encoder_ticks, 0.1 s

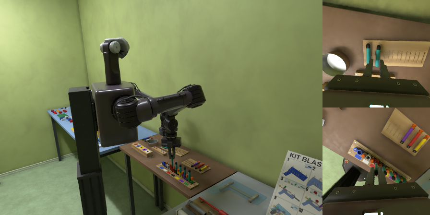R joints 97 0 -116 101 -63 2 134, 358 54 107, 0 0 -100, 82 -57 0, 9. L joints 82 64 -110 91 -62 -4 -44, 446 379 42, 0 0 -100, 33 -94 0, 18. Torso joints 729. Base. Camera -94 -1100 741, 32 91 -26, 94 -34 -5
3156,2043,729,3192,1332,2074,3577,9,2978,2779,794,3089,1338,1997,1549,18,729,0,0,2048

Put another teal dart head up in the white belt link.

3151,2043,725,3189,1335,2071,3574,9,2970,2772,793,3081,1346,1996,1549,18,729,0,0,2048
